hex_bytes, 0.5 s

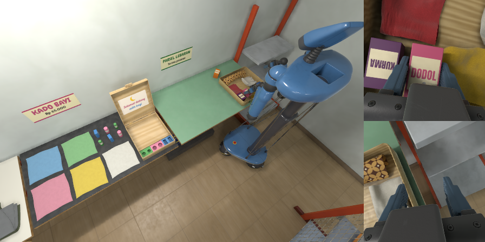R 1017 1274 1574, -19 79 59, 95 1 30, 65. L 775 1399 1302, -27 87 42, 84 -1 54, 54. Base. Camera 2323, 4 84 54, 100 -5 0

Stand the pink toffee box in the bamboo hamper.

8008008008008008004FD76681592A826806813716800800800
